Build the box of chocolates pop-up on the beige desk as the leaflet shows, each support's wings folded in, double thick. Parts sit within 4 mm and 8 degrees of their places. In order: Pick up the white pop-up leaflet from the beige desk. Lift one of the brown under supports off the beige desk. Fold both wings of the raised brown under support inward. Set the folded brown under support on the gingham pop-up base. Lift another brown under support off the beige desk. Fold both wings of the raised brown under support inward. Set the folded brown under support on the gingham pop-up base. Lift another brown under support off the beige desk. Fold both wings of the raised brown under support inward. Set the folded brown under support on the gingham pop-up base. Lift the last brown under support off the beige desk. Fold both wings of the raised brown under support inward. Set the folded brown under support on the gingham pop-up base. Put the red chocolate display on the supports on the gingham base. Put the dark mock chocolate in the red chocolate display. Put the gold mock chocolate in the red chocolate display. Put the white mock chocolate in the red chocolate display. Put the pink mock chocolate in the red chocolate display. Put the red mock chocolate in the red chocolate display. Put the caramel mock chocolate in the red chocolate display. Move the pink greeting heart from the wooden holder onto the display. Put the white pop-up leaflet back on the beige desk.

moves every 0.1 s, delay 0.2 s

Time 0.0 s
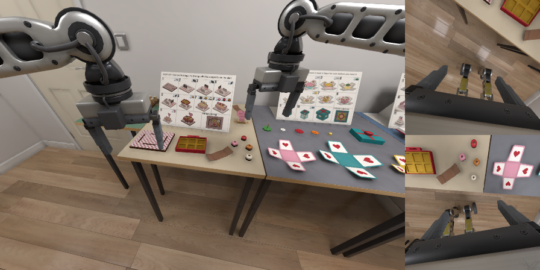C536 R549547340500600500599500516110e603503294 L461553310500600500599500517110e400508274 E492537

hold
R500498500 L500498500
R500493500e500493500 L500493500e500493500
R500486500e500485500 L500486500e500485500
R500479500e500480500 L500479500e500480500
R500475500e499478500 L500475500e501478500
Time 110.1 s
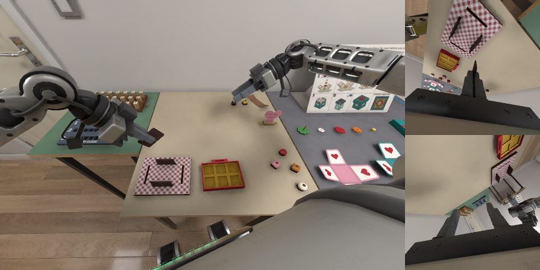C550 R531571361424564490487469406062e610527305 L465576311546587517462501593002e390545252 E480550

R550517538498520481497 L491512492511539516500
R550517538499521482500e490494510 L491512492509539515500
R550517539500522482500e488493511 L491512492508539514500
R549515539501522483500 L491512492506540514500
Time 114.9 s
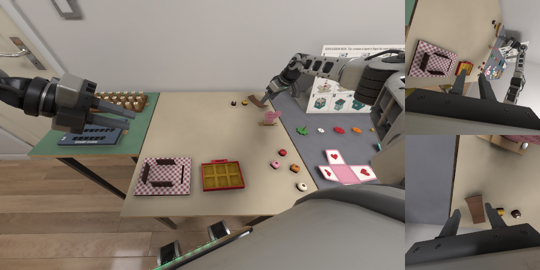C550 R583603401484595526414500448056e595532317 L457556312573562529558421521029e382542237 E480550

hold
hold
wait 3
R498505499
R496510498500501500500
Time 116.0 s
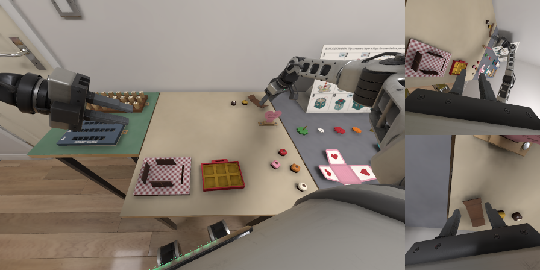C550 R582607401484595527414500449056e595533317 L457554313576558530554418521029e382542236 E480550

R500505500
R501501500500501500485
R500500500
hold
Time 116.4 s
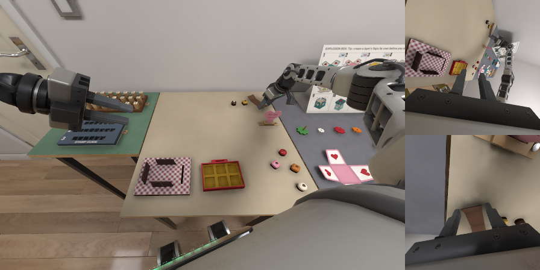C550 R581612400484595527414500449056e594536318 L457554313576558530554418521029e382542236 E480550

hold
R501499500
R501495500
R500489500
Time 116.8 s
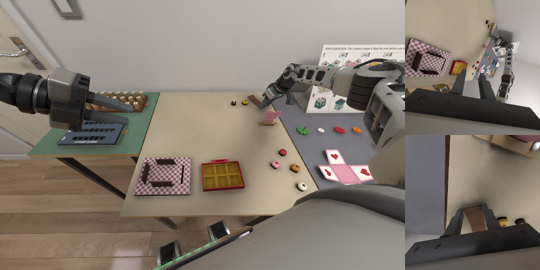C550 R582612400484595527413500450043e594535318 L457554313576558530554418521029e382542236 E480550

R500480500
R500472500
R500467500
R499465500500499500500e507481496
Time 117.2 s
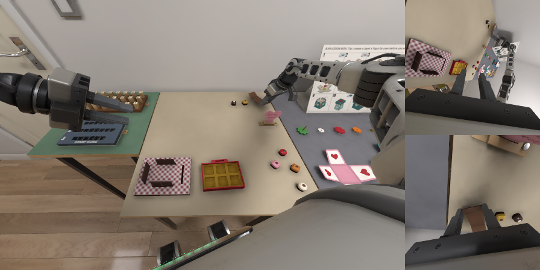C550 R582605400485595527413500450043e595533317 L457554313576558530554418521029e382542236 E480550

R497466499500498499500
R494468496499495499500
R482474490498487498500
R469480483498477497500
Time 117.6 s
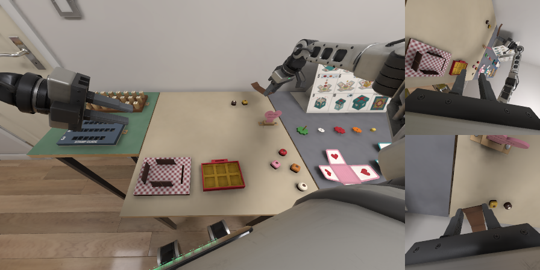C550 R581590400485595526415501448043e598525315 L457553313576558530554418521029e382542236 E480550

R457485476498468497500
R450489471498462498500
R446490469498459499500
R445490468498459500500
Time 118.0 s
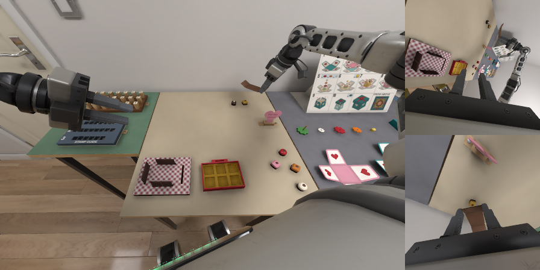C550 R564582390479597515447502416043e600521314 L457553313576558530554418521029e382542236 E480550

R446490469499459501500e490494507
R446490469500459503500e488493508
R446490469501459505500
R446490469501460506500
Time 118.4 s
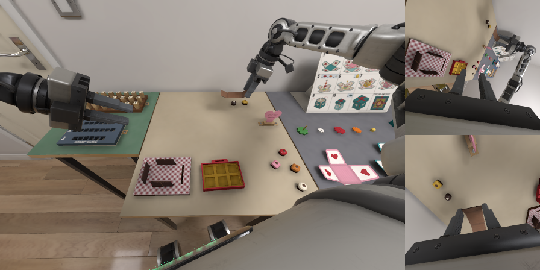C550 R540577375474596500506501400043e596519317 L457554313576558530554418521029e382542236 E480550

R446490469501460507500
R446490469502460509500
R446489469503460511500
R447489469503461512500
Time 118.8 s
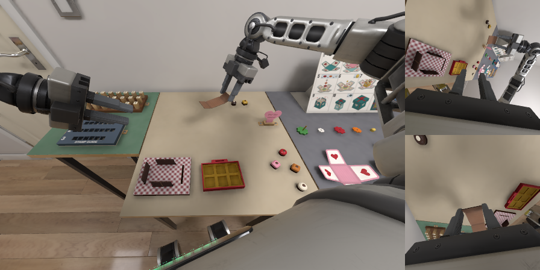C550 R520574363469594486555506417043e590519320 L457553313576558530554418521029e382542236 E480550

R447489469503462514500e472502512
R447489469504462515500e470501511
R446489469505463517500
R447489470505464518500 L501501501
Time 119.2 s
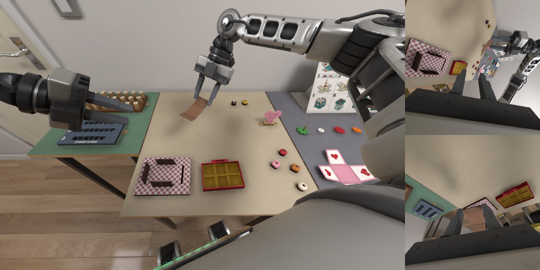C550 R494568347464588469591526468043e576520326 L457553313576558530554418521029e382542236 E480550

R449489471505466518500 L506504503
R453490473505469518500 L511508504
R465492479504477515500 L514511505
R478495487502485510500 L514510505
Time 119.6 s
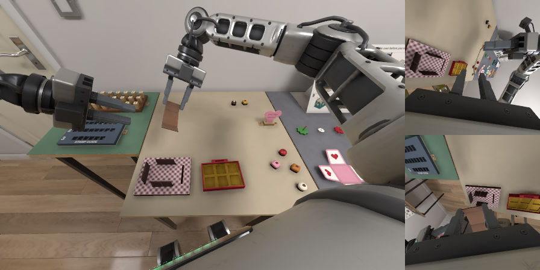C550 R475564335462581457587548513043e564523329 L459555314576558530554418521029e382542237 E480550

R489497494501493505500 L509506503
hold
hold
hold
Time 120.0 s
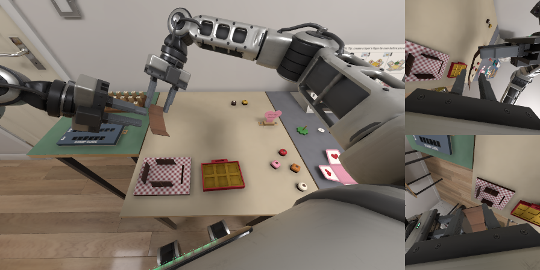C550 R467562330461578451576557530043e555526330 L463558316576558530554418521029e384544240 E480550

hold
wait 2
L504505502501501500500
L508510505502502500500
L512513506502502501500
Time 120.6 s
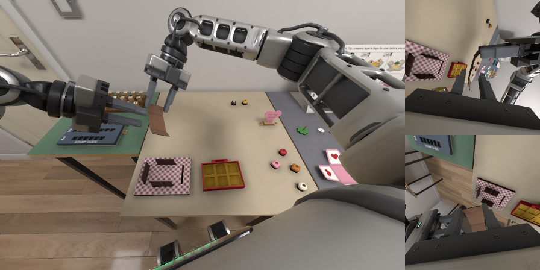C550 R467562330460578451576557530043e555526330 L464559316576558530554418520029e384545241 E480550

L514513506
L514512505
L511509504
L506505502
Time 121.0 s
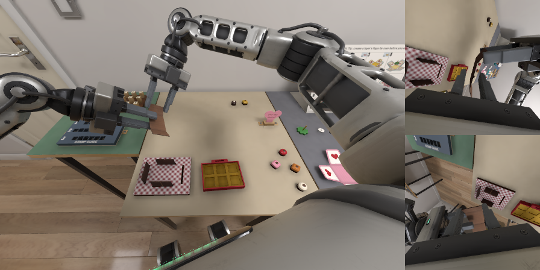C550 R467562330460578451576557530043e555526330 L469564318576558529555418518029e386547244 E480550

L502501501501500500471
L500500500
hold
hold
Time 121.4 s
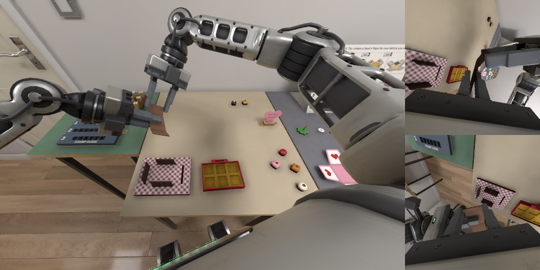C550 R467562330460578451576557530043e555526330 L471565319576557530555418517001e387548246 E480550

R500500501500500500519
hold
hold
hold
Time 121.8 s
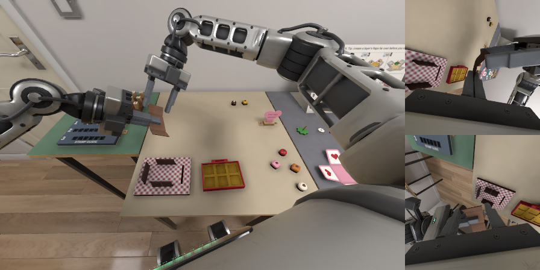C550 R467562330460578451576557530062e555526330 L471565319576557530555418517001e387549246 E480550

R501499500
R504495500
R507491501499502500506
R509492500494510501500
R510497498487520502509e531504497
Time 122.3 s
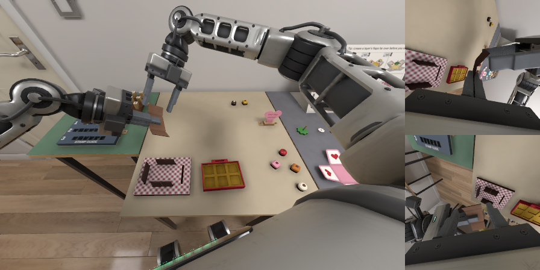C550 R468561330460578451576558529063e556526330 L471565319576557530555418517001e387549245 E480550

R510503496480527503500
R509507495476531504509
R508508494472531504500
R508508494470529504509
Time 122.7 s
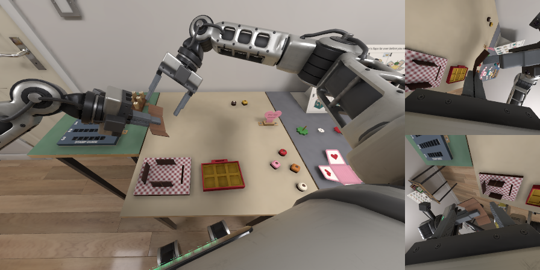C550 R472560329443565451578562491086e567528329 L471566319576557530555418517001e387549245 E480550

R508508494468526504500
R509508495466524505509
R510507495464521506500
R509508495464519507505
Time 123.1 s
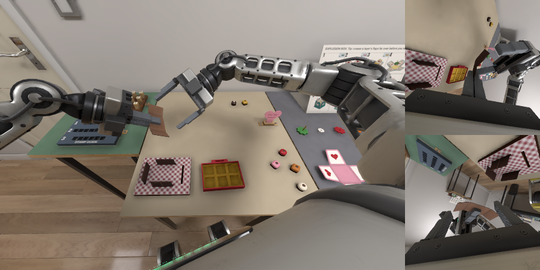C550 R475564327420540456559547435104e584537323 L471566319576557530555418517001e387549245 E480550

R503512493469514507500e514522484
R496516491476509506500e504520490
R483515488487505503500
R473511485495502501500
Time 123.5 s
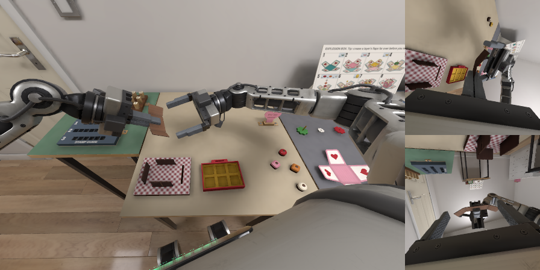C550 R478568324407513465537510408109e593547315 L471566319576557530555418517001e387549245 E480550

R473503487
R479496492
R489495496
hold
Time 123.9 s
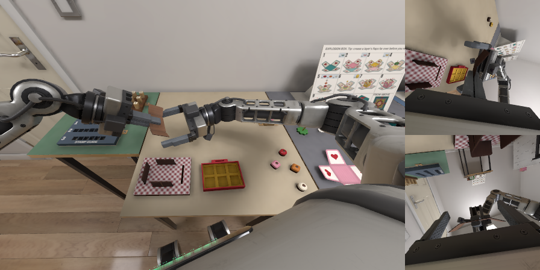C550 R467571318406508467534503406109e587554316 L471566319576557530555418517001e387549245 E480550

R500500500
R500500500
R501499500
R504493501
R508486503500500500489
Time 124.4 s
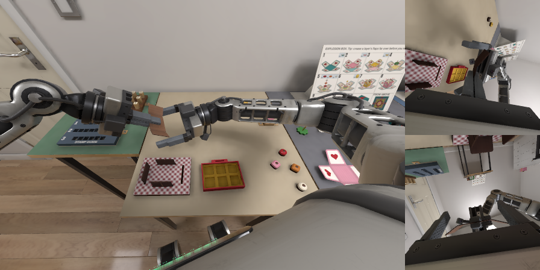C550 R466571318406508467534503406109e586554317 L471566319576557530555418517001e387549245 E480550

R509482502
R508481502500500500476
R506481501
R504483501500500500482
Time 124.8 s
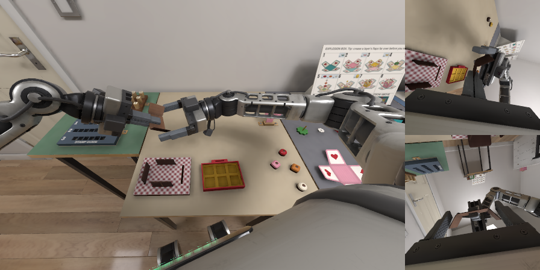C550 R470564319406508467534503406080e590549317 L471565319576557530555418517001e387549245 E480550

R502487500
R501491500500500500489
R500495500
R499498500 L500500500500500500533
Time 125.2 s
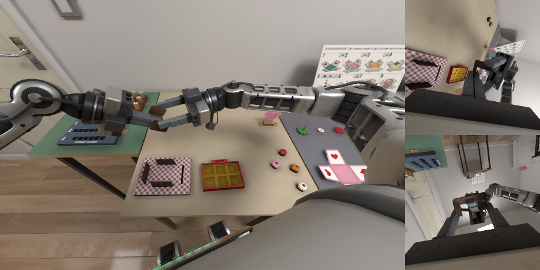C550 R471558319406509467534503406052e591547317 L471566319576557530555418517001e387549245 E480550

hold
R499500500
hold
R500500500 L501499500
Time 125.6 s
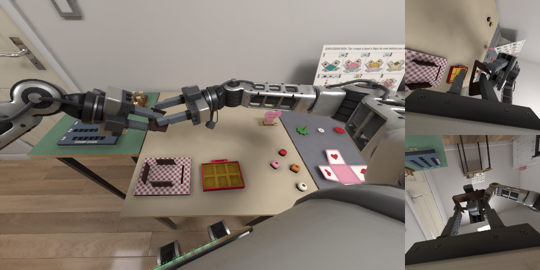C550 R471557319406509467534503406052e591546317 L471566319576557530555418517034e387549245 E480550

L505493502
R501500500500500500490 L508488503
R501501500500500500490 L506491502
R501501500500500500490
R501501500500500500490
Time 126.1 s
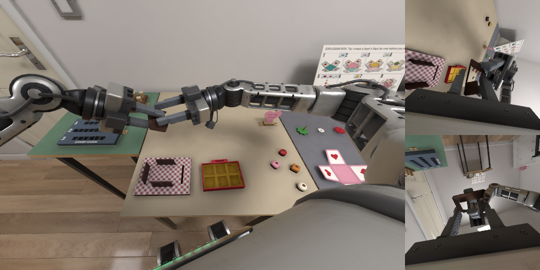C550 R471557319406509467534503406046e591546317 L473563320576557530555418517034e388548247 E480550

hold
R500500500500500500497
L500500500500500500466
hold
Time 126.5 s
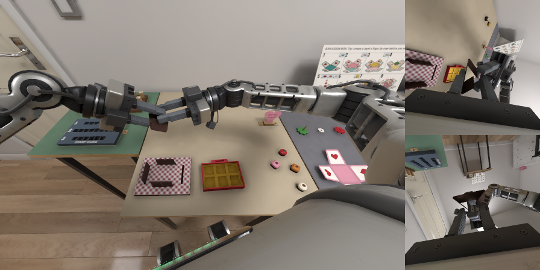C550 R471558319406508467534503406032e592546317 L473562320576558530555418517034e388547248 E480550

L500500500
hold
R501500500500500500521
R505499502
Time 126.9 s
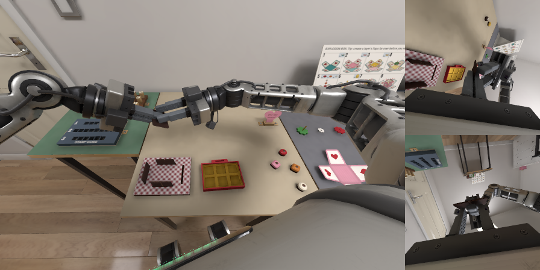C550 R471558319406508467534503406029e592546317 L473562320576558530555418517002e388547248 E480550

R510498503500500500530
R514498505
R514500505
R509500503
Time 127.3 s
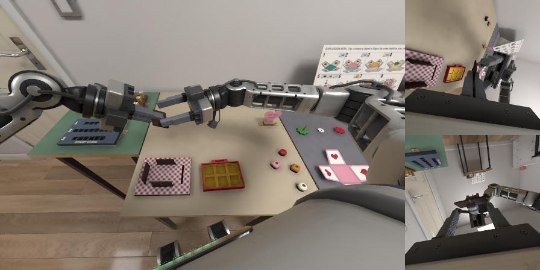C550 R474557320406509467534503406070e594545315 L473562320576557530555418517002e388547248 E480550

hold
R500500500
hold
hold
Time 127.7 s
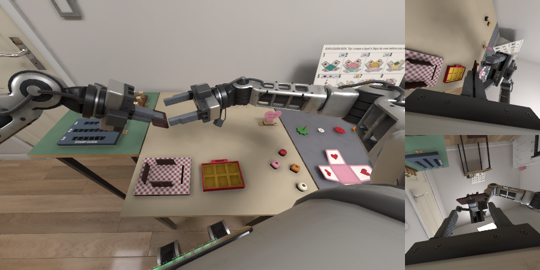C550 R477557321406509467534503406070e596545314 L473562320576558530555418517002e388547248 E480550

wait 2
R509500503 L502507496499501506500
R519499506500500499500 L506515491498503513500
R533501509502500495500e520484488 L512527484497505523500
R544504510504500489500e525476484 L515536478495507532500
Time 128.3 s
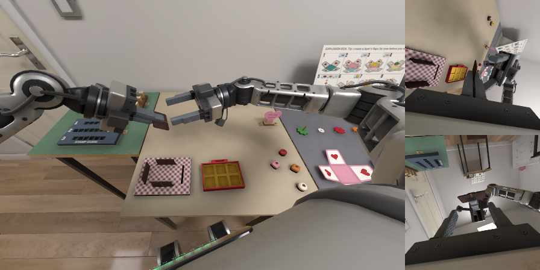C550 R481557323406509467534503406070e599544313 L474565318571565528563424517002e389546250 E480550

R549513508507500479500e525471482 L515541475493509537500
R550521504510499468500 L514542474492510538500
R550526502513499461500 L512541475492510535500
R551529502514500458500 L510539478492509530500
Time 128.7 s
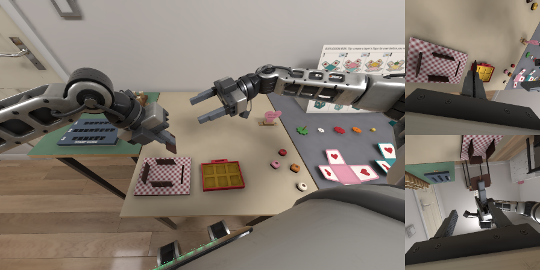C550 R498561326411533468535503406070e607536307 L480580309538591514591460514002e395540262 E480550

R553528502514500457500 L507537486494506521500
R554526503514500456500 L504534492497504511500
R552524503514500458500 L501526496498502504500
R549520503513500461500 L500517499
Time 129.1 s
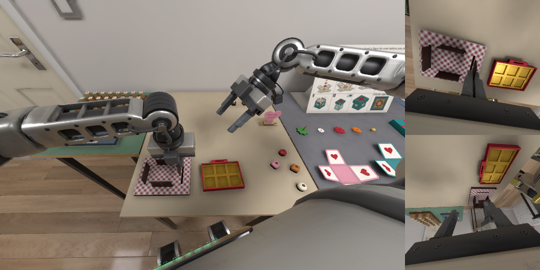C550 R524574328455588484537502407070e612526302 L484599301500600501600499505002e415539279 E480550

R538514502510500470500 L500509500
R524508502506499480500
R511504500503499490500
hold
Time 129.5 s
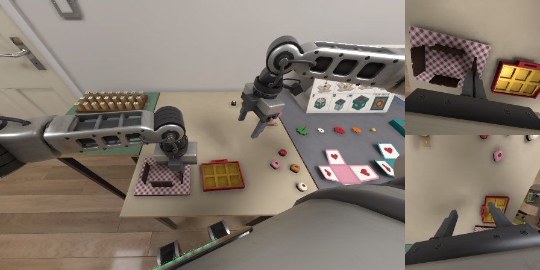C550 R539580329494600499536501407070e611525304 L484604301500600500600500504002e416541279 E480550

R500501499
hold
hold
hold
R500500500
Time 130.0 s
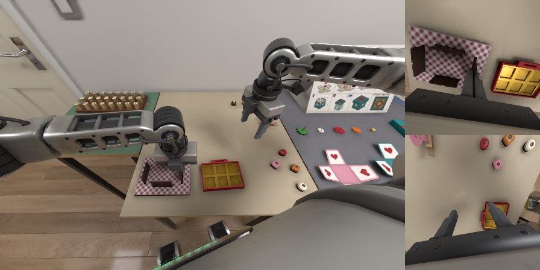C550 R541581329500600501537501407070e610525305 L484603301500600500600500504002e416541278 E480550

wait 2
L500503500
L501508499
L501512499
L500513500
L500511500
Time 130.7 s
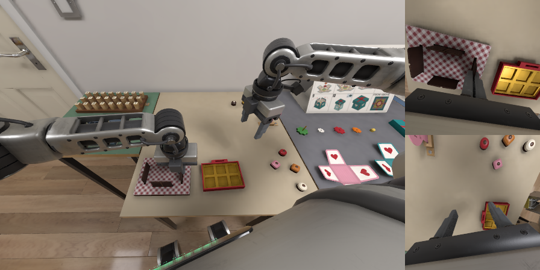C550 R541581329500600501537501407070e610525305 L485606301500600500600500504002e416542278 E480550

L500509500
L500504500
hold
hold
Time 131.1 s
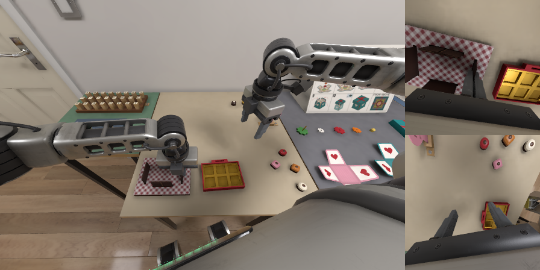C550 R541581329500600501537501407070e610525306 L485609301500600500600500504002e417544278 E480550

L500502500500500500516
hold
hold
hold
L500497500
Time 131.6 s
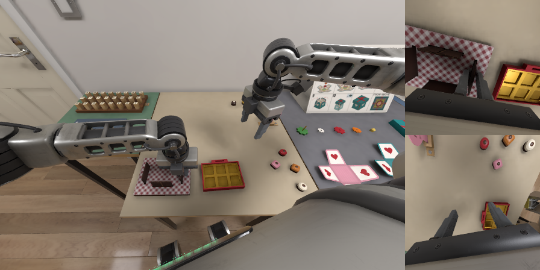C550 R541581329500600500537501407070e610525305 L485610301500600500600500504018e417544278 E480550

L500491500
R497502497500501500503 L498482499
R491505492500502500500e495497506 L495472498e497492500
R481509484500504500510 L485470495e483481495
R469514475500507500500 L471475490
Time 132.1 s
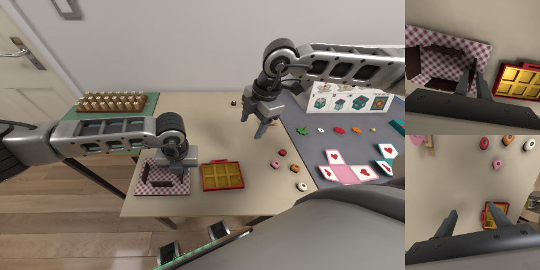C550 R541581329500600501536501407073e609525306 L484606301500600500600500504018e416542278 E480550

R462518468500509500512 L459480485
R458520465500510500500 L450485481
R458521465500510500510 L445487480
R459521465499510500500 L444488479
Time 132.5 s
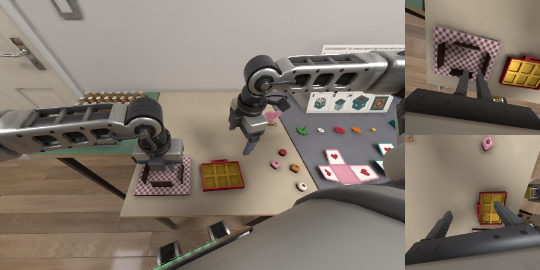C550 R529587319500600501528501404095e601526313 L473595296500600501600500504018e405535272 E480550

R465523470499509500504e455513522 L444488479
R474526478500506500500 L444488479
R484524487500504501500 L444488480
R493519494500502501500 L445488480
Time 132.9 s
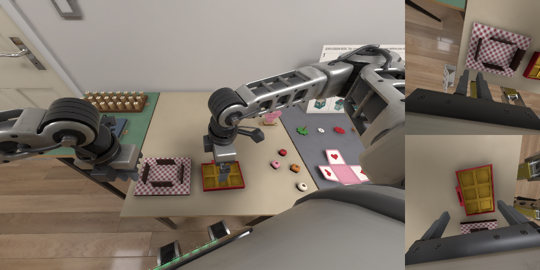C550 R511597303501600500513500401109e577533326 L446588286500600501600500504018e383530244 E480550

R499512499 L445488479
R500505500 L444488479
L445488480
L447488480
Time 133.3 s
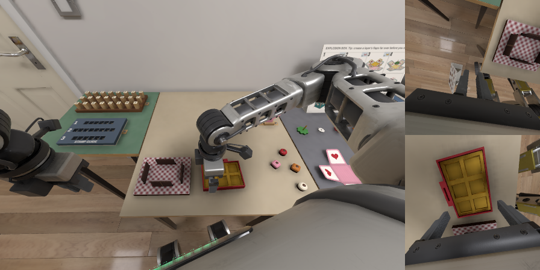C550 R508604300500600500510500401109e574536326 L426583277500600501600500504018e377527223 E480550

L456490483
L469493489
L482497494
L493499498
